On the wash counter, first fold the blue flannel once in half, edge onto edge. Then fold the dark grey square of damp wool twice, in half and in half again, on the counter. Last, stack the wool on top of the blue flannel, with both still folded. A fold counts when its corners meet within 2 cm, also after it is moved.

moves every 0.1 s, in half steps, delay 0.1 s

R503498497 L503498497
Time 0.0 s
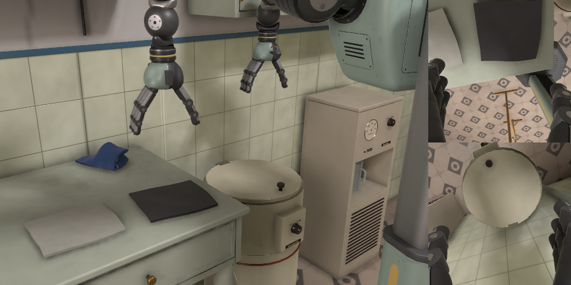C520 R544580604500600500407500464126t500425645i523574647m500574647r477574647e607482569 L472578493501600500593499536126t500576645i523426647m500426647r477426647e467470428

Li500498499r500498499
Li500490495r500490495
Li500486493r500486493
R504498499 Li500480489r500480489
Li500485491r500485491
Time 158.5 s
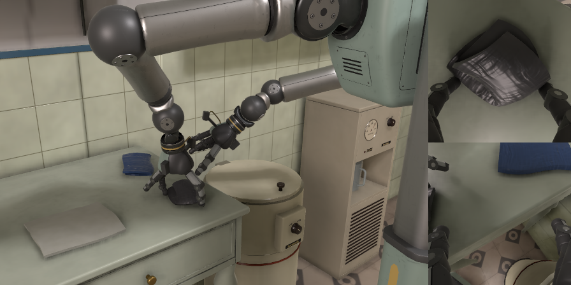C520 R488627551424564488481496598126t500425645i523600632m500574647r477603629e616559559 L480633505512598517585498447099t500560645i523397629m500443646r477397629e460521431

R555504503491488529500 Lm500501501
R551502498489488530500
R544506493490488528500
R541510489490486528500e537522494 Lm500501500
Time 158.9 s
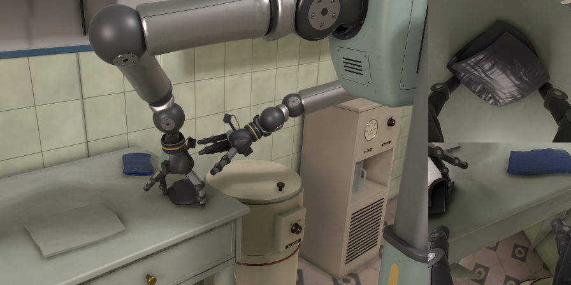C520 R499628551414546476473498596126t500425645i523600632m500574647r477603629e631566560 L480633505512598517585499447100t500560645i523397629m500442647r477397629e460521431

R541520486488486529500
R542528485488486529500
R541536480487486527500
R535538480488486526500
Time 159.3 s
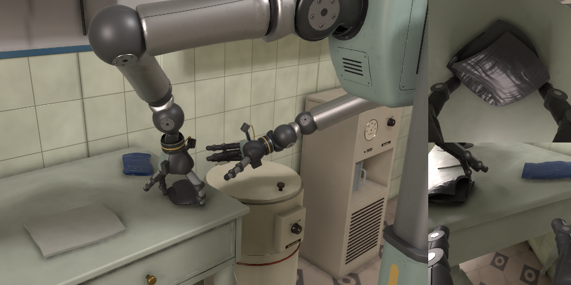C520 R507633547410525464463500593126t500425645i523600632m500574647r477603629e635572556 L480633505512598517585499447100t500560645i523397629m500442647r477397629e460521431

R521524484493490517500
hold
hold
hold
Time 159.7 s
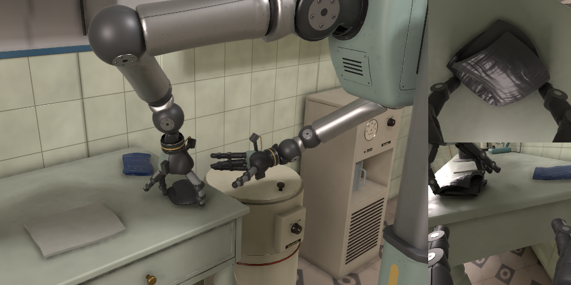C520 R509636545410517459459500591126t500425645i523600632m500574647r477603629e634574553 L480633505512598517585499447100t500560645i523397629m500442647r477397629e460521431

L503484497t500496500m500504500
L503470497t500493500m500507500
R503498497 L501466502t500490500m500510500
L504468502t500490500m500511500
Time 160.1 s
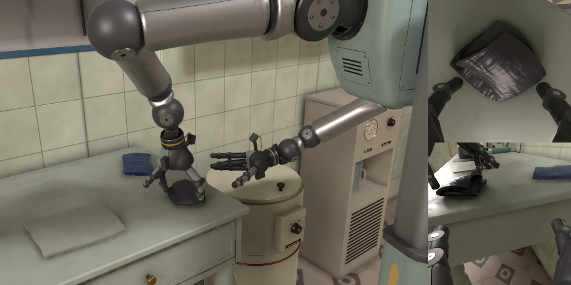C520 R509636545410517459459500591126t500425645i523600632m500574647r477603629e634574553 L480628504512598516585498447088t500554645i523397629m500449647r477397629e460518431

L503472500500502500500t500492500m500511500
L503476500500504500500t500494500m500511500
L501480504501514502500t500494500m500512500
L504482510501526502500t500493500m500512500
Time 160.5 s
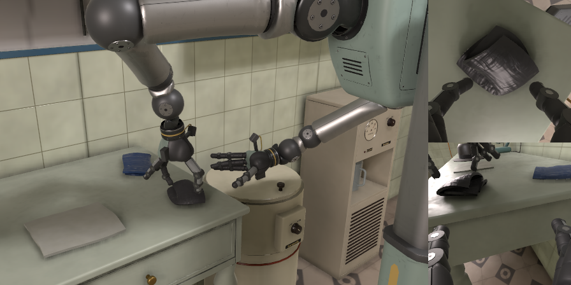C520 R509636545410517459459500591126t500425645i523600632m500574647r477603629e634574553 L480623505513598516582499443067t500547645i523397629m500462647r477397629e460515430

L506482516501532502500t500492500m500512500
L506484519504532502500t500492500m500512500
L505490515501532502500t500490500m500510500
L504494510501528502500t500489500m500505500
